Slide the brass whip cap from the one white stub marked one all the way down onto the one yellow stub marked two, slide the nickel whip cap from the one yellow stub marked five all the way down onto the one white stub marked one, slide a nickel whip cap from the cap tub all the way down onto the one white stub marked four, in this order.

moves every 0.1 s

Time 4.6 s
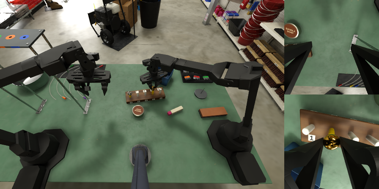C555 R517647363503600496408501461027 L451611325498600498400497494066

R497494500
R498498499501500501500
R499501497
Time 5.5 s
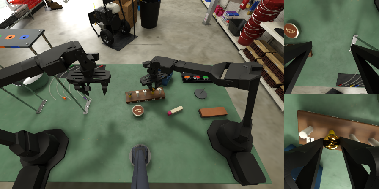C555 R518650362503600497408501460026 L451611325498600498400497494066

hold
hold
R498500500
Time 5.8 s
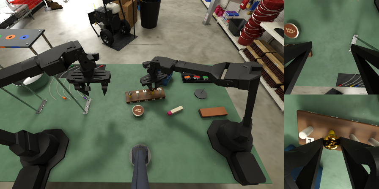C555 R518650362503600497408501460026 L451611325498600498400497494066

R499502501
R499505501
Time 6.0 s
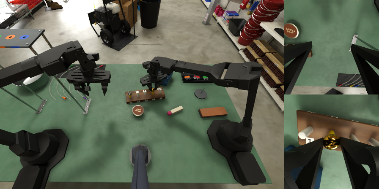C555 R518651362503600497408501460026 L451611325498600498400497494066

R499505501
hold
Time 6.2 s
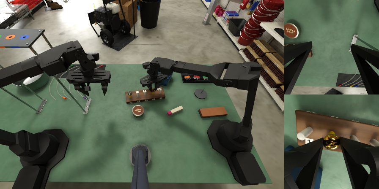C555 R518652362503600497408501461026 L451611325498600498400497494066

hold
hold
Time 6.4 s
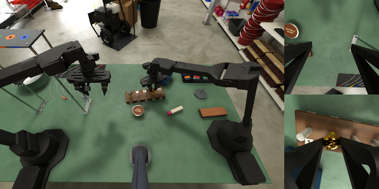C555 R518652362503600497408501461026 L451611325498600498400497494066

R499499500501500501515
hold
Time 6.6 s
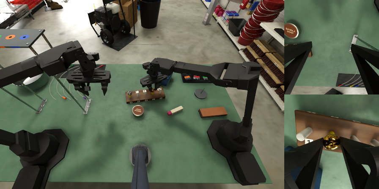C555 R518652362503600497408501461031 L451611325498600498400497494066

hold
hold
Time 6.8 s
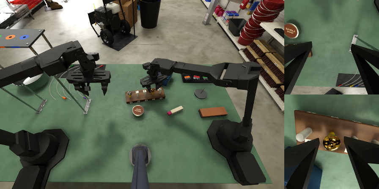C555 R518653362503600497408501461041 L451611324498600498400497494066

hold
R498497501
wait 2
R498478502502500503500
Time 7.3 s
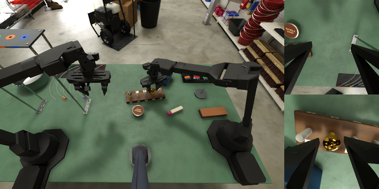C555 R518653362503600497408501461041 L451611324498600498400497494066

R496460503503500505500
R489444502505499506500
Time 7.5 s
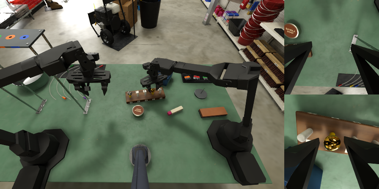C555 R518652362503600496408502460041 L451611324498600498400497494066

R478435501508497508500
R460448497509494507500
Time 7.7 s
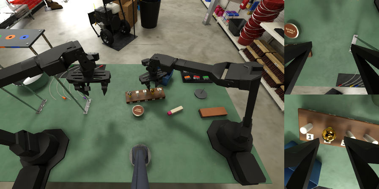C555 R515644362501600499409501459041 L451611324498600498400497494066

R445469492509492506500
R434484489510491506500
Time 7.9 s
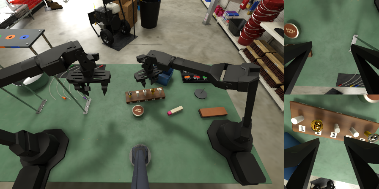C555 R506639361498600504410500455041 L451611324498600498400497494066

R430495488510490505500
R432498490510490506500
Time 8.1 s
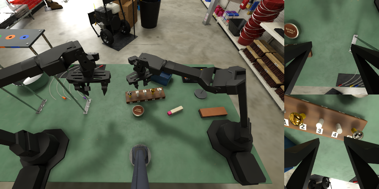C555 R496640359495600509413500451041 L451611324498600498400497494066

R439502492509491506500
R456509495
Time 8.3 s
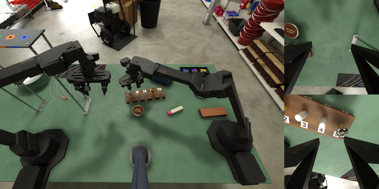C555 R487641358492599513416500446041 L451611324498600498400497494066

R473512497504497502500
R486508500
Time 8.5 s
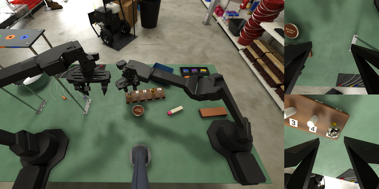C555 R483645357492599514416501445041 L451611324498600498400497494066

hold
hold
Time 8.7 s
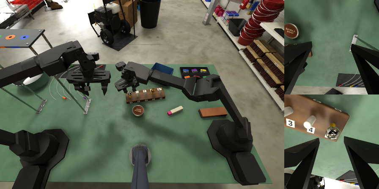C555 R483646357493599514417502445041 L451611324498600498400497494066

hold
R497498500501500502500
R497504499
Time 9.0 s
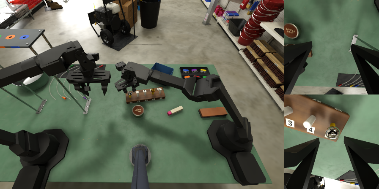C555 R482646358493599514417502445041 L451611324498600498400497494066

R498510498
R498511498
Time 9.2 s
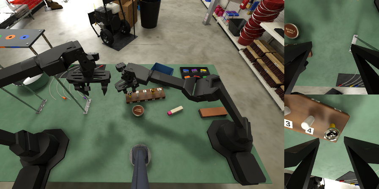C555 R482649357492599514416501445041 L451611324498600498400497494066

R498506498
hold
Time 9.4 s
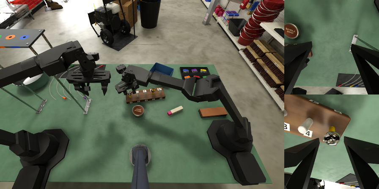C555 R482651357492599514416501445041 L451611324498600498400497494066

hold
hold
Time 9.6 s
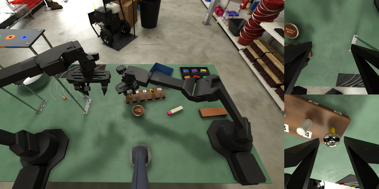C555 R482652357492599514417501445041 L451611324498600498400497494066

R498494500501500501460
R498494500501500501460
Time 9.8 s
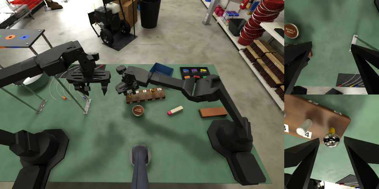C555 R482652357492599514417501445037 L451611324498600498400497494066

R498494500500500501463
R498493500
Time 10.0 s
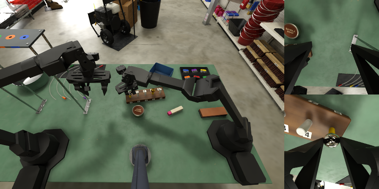C555 R482652357493599514417502445027 L451611324498600498400497494066

hold
hold
R498486500501500502500
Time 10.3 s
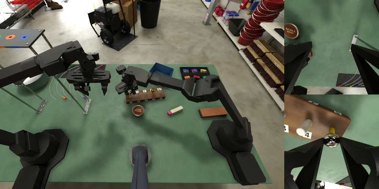C555 R482652357493599514416502445027 L451610324498600498400497494066

R498478501
R498467501501499502500
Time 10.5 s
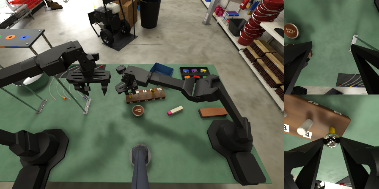C555 R482651357493599514416502445027 L451610324498600498400497494066

R500457501
R507445503502500504500
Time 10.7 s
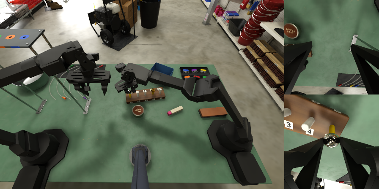C555 R483647357494599513417502444027 L451610324498600498400497494066

R515438505502502506500
R526438508503504507500
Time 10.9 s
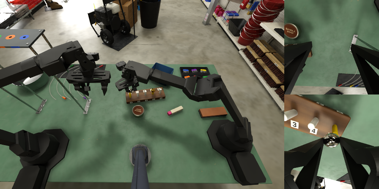C555 R485643357494599513416502445027 L451610324498600498400497494066

R538446510504506507500
R550462511504507506500
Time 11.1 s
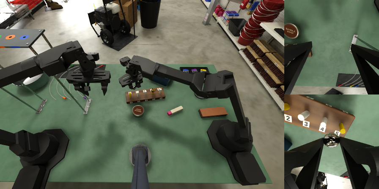C555 R491638358494599514415502448027 L451610324498600498400498494066

R559474512504507506500
R565478512503507505500
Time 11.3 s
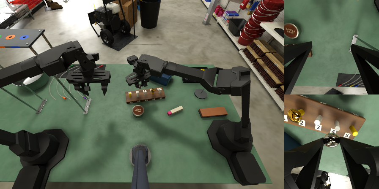C555 R500638360494599514413502451027 L451610324498600498400498494066

R568479511503507505500
R568481511503507505500
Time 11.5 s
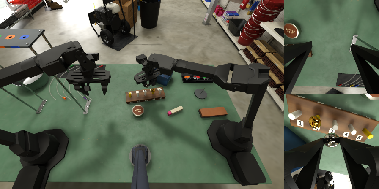C555 R511638361495599514411502454027 L451610324498600498400498494066

R565484511503507505500
R554492509503506504500
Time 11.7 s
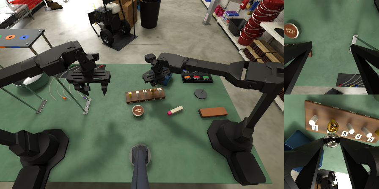C555 R521639363495599515410501457027 L451610324498600498400498494066

R540501507503505504500
R524512504502503502500
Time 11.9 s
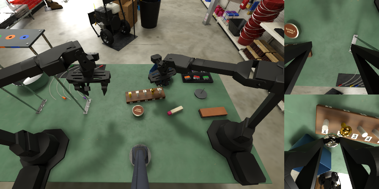C555 R527641364495599515408501460027 L451610324498600498400498494066

R512518503501502501500
R505512502
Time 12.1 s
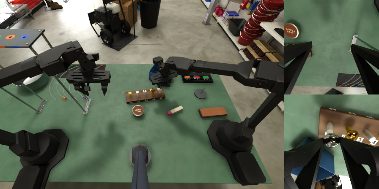C555 R529645364495599515408502461027 L451610324498600498400498494066

R501506502
hold
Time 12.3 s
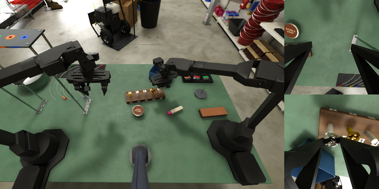C555 R529646364495599515408501461027 L451610324498600498400498494066

hold
R501502502
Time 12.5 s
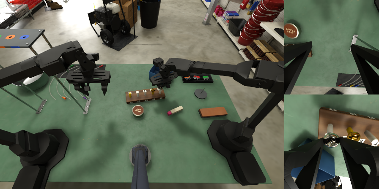C555 R529646364495599515408501461027 L451610324498600498400498494066

R501504503
R502506503
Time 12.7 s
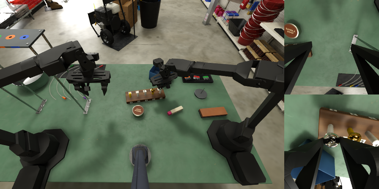C555 R529647364495599515408501461027 L451610324498600498400498494066

R502505503
R501505503
